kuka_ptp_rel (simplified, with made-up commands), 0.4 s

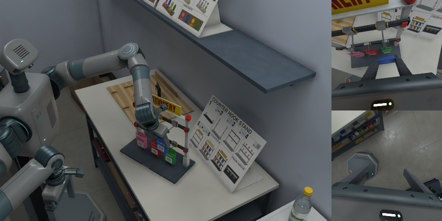R joints 102 83 -77 138 -71 105 -123, 353 -409 1014, 0 0 -100, 0 -100 0, 128. L joints 111 6 -111 88 -85 90 -43, 645 36 971, 21 36 -91, 86 -51 -1, 55. Torso joints 637. Base. Camera 800 -1083 1999, -10 80 -60, 99 12 0

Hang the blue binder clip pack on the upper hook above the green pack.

L: PTP_REL {A1 0.04, A2 0.40, A3 -0.08, A4 -0.10, A5 -0.25, A6 -0.08, A7 -0.39}
L: GRIP(53.3)
